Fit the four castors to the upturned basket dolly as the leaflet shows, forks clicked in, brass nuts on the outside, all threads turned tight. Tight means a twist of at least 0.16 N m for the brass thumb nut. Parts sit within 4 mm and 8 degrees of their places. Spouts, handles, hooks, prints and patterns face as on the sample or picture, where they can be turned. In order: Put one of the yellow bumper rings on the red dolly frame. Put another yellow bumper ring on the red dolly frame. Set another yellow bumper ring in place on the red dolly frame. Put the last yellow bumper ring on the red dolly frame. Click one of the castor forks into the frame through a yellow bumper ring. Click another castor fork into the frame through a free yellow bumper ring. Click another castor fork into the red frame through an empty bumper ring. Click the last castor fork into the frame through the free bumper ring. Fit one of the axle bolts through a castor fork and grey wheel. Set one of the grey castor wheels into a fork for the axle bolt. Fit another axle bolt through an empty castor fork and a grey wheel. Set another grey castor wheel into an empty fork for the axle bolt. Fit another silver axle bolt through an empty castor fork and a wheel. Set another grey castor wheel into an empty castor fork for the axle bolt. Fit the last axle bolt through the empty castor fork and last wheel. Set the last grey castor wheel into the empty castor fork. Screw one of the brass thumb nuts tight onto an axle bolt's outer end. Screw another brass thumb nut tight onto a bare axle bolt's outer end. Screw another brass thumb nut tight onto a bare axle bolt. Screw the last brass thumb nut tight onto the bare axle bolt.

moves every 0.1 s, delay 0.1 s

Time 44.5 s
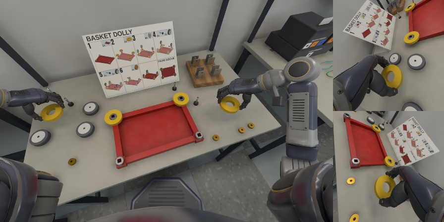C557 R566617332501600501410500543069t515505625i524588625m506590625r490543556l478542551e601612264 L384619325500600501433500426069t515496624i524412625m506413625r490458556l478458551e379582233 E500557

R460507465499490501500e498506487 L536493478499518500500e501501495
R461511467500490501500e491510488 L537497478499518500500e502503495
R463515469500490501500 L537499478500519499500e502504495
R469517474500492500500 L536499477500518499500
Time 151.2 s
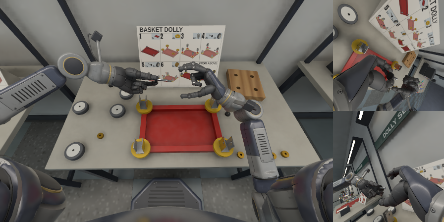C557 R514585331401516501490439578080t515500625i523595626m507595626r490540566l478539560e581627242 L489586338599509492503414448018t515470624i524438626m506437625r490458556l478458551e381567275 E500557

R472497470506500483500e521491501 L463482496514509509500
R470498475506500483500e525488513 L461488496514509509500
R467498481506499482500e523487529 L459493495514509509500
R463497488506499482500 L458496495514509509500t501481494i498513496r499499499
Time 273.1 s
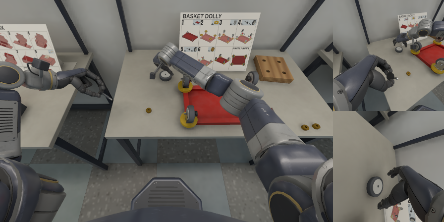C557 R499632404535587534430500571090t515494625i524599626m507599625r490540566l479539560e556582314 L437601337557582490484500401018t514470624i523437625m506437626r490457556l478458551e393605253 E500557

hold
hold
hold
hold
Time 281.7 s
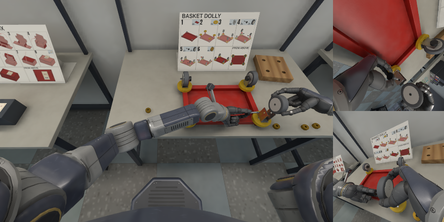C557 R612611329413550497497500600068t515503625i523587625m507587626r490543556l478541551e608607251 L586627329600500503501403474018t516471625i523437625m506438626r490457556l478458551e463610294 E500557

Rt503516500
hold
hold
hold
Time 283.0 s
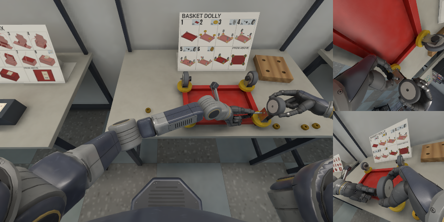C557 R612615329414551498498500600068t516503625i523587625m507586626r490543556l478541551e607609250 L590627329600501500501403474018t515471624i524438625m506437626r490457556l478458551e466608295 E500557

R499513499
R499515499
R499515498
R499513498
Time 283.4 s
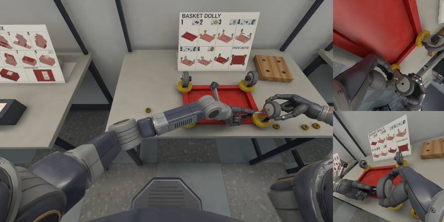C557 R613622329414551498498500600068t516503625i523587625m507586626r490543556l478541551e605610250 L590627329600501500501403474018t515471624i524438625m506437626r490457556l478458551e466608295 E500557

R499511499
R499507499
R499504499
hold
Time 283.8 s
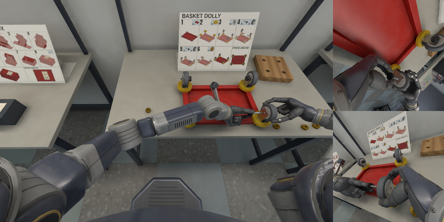C557 R613627329414551498498500600068t516503625i523587625m507586626r490543556l478541551e604611251 L590627329600501500501403474018t515471624i524438625m506437626r490457556l478458551e466608295 E500557

hold
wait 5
R499498500 L500500499
L502500499
L504499499500501500500
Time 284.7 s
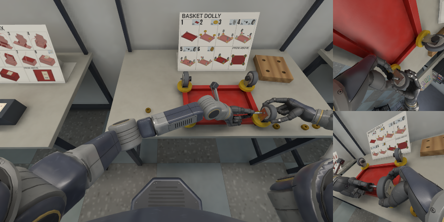C557 R613627329414551498498500600068t516503625i523587625m507586626r490543556l478541551e604611251 L590628329600501500501403474018t515471624i524438625m506437626r490457556l478458551e466608295 E500557

L504499499
L505498499
L506499499
L506499499
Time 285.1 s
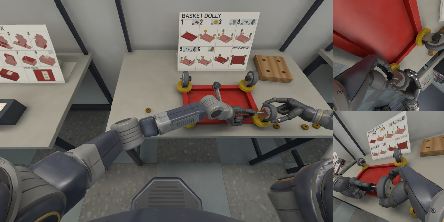C557 R613627330414551498498500600068t516503625i523587625m507586626r490543556l478541551e604611251 L592628329600501499501403474018t515471624i524438625m506437626r490457556l478458551e468607295 E500557

L507499499
L508499499e510492503
L509499499
L510499499
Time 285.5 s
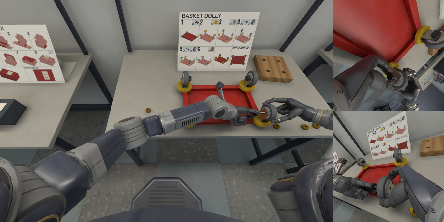C557 R613627330414551498498500600068t516503625i523587625m507586626r490543556l478541551e604611251 L596628329600501499500403474018t515471624i524438625m506437626r490457556l478458551e472605296 E500557

L510499499
L510498499
R499499499 L508499499
L507499499t500484496i499507498m500509496
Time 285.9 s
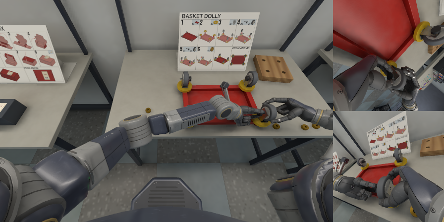C557 R613627330414551498498500600068t516503625i523587625m507586626r490543556l478541551e604611251 L601628329600501499500403474018t515471624i524438625m506437626r490457556l478458551e476602296 E500557

L505499500
hold
L500499499
Rt500516500
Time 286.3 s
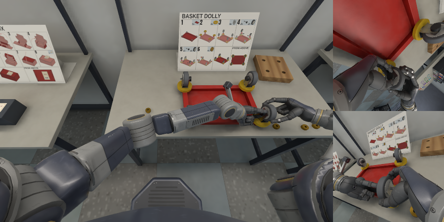C557 R613627330414551498498500600068t516503625i523587625m507586626r490543556l478541551e604611251 L603628329600501499500403474018t515471625i524438625m506438626r490457556l478458551e479601296 E500557

hold
Lt500484495
hold
hold
hold
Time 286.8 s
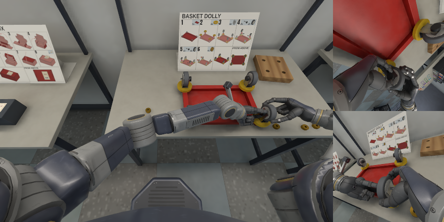C557 R613627330414551498498500600068t515503625i523587625m507587626r490543556l478541551e604611251 L603628329600501499501403474018t514471625i524438625m506438626r490457556l478458551e479601296 E500557

hold
Lt501484495
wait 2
Rt501508500i499496500m500496500 Lt500492498i499503499m500504498
Rt500501500i500499500m500499500 Lt500500501i500501500m500501500
Rt500499500i500502500m500502500 Lt500501500i500498500m500499500
Rt500498500i500503500m500503500 Lt500502500i500497500m500497500
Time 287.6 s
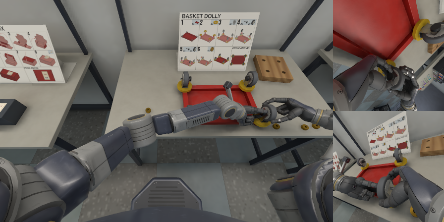C557 R613627330414551498498500600070t515502624i523587625m507587626r490543556l478541551e604611251 L603628329600501499501403474021t514473625i524438625m506437626r490457556l478458551e479601296 E500557

Rt500497500i500504500m500504500 Lt500503499i500495500m500496500
Rt500494500i500507500m500508500r500499502l500499501 Lt500504499i500494500m500494500r500501502l500501501
Rt500496500i500506500r500500504l501498505 Lt501502500i500494501m500494500r500500504l501502505
Rt500499500r500499504l500499504 Lt501500500i500494501m501495500r500501504l500501503
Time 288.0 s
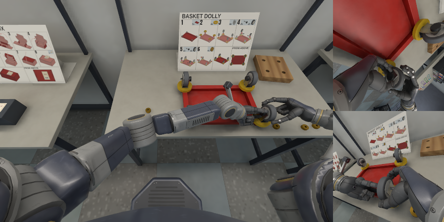C557 R613627330414551498498500600082t515497624i523593626m507593626r490542557l478541551e604611251 L603628329600501499500403474028t514476624i524433625m506433626r490458557l478459552e479601296 E500557

Ri500502500r500497504l500499503 Lr500502506l501501505
Rr500498504l500499504 Li500495501m501499500r500502505l500501504
Rr500498504l501499504 Lr500501504
Rr500500502l501500504 Ll500501502
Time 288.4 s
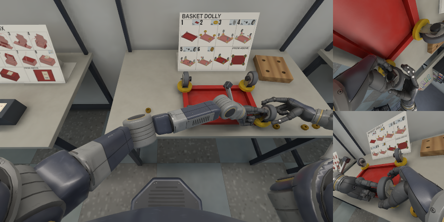C557 R613627330414551498498500600084t515497624i523596626m507596626r490540562l478539556e604611251 L603628329600501499501403474030t515476624i523431625m507430625r490460563l479460557e480601296 E500557

Rr500500502 Lm500501500r500500502
Li501496500l501500501
Rr500500502
hold
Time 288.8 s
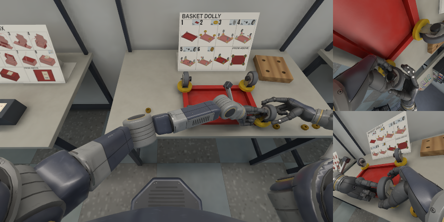C557 R613627330414551498498500600084t515497624i523596626m507596626r490540565l479539560e604611251 L603628329600501499501403474031t515476624i523430625m507431625r490460566l479461559e479601296 E500557

Li501498501
hold
hold
Li500499500
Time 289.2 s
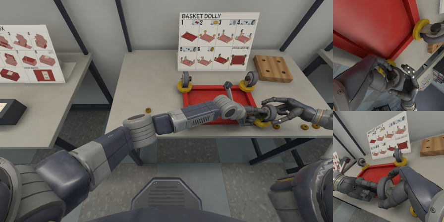C557 R613627330414551498498500600084t515497624i523596626m507596626r490540566l479539560e605611251 L603628329600501499501403474031t515476624i524429626m507431625r490460566l479461559e480601296 E500557

hold
hold
R502497499 L498499499
R505493499 L495498499i500499501
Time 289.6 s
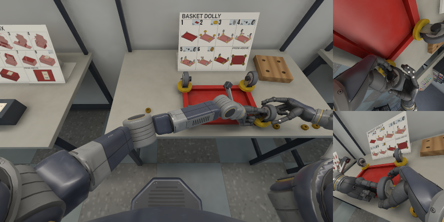C557 R613627330414551498498500600084t515497624i523596626m507596626r490540566l479539560e604611251 L603628329600501499501403474030t515476624i524429625m507431625r490460566l479461559e479601296 E500557

R511488499 L489496498i500502500
R515482500500500499500 L483491498501500501500
R508477501501499498500e512486502 L476484499502501501500
R497474501501499496500t500504500i500497500m500498500 L470478500504502502500e474503509
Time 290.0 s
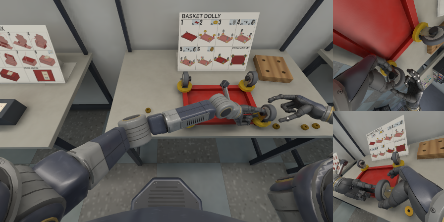C557 R617622330414551498498500600084t515497624i523596626m507596626r490540566l479539560e608607252 L599626329600502499501404474030t515476624i524430626m507431625r490460566l479461559e475603296 E500557

R481473502501498494500t500512500i500489500m500489500 L463474501506504503500e470501511
R465474503502496492500t500512500i500489500 L459470501509506504500e468499510
R454478504503496491500t500512500i500489500m500489500 L455470502511507506500e468497510
R450481505503496491500t500511500i500489500m500488500 L454471502512507507500e467495509
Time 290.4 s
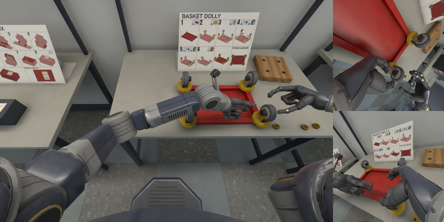C557 R608611331420560496493498600063t515508624i523586626m507586626r490540566l479539560e608607251 L582614329599508493505407463030t515476624i524431625m507431625r490460566l479461559e462604300 E500557

R448487505503496491500t500501500i500497500m500496500 L453471502512507506500e467494509
R446493505503496491500t501511499i500495499m499494498r500501499l500500499 L453471502512508506500e468492508
R445496505502495491500t500500499i500497500m500496499r500501500l500499500 L453472502512508507500e468490507
R445497505503495490500t500503500i500495500m500495500l500499500 L453473503512508507500e468488506
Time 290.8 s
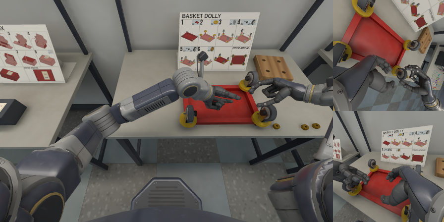C557 R586607334430571494487495599046t515517624i523579625m506578625r490540566l479539559e603612250 L561603330597519485509416447030t515476624i524431625m507431625r490460566l479461559e447602304 E500557

R445498505503496490500t500507499i500496500m500496500l501500500 L452478503512508506500e466490502
R445498504503496491500t502529493i499487497m499488496r500500498l500501498 L450483502512508506500e465492498
R444498504503495491500t500502500i500498500m500498500r500499500l500501500 L448489502512508507500e463496493
R444499505503496491500t499493501i501502500m500503501 L447494502512508507500e463499488
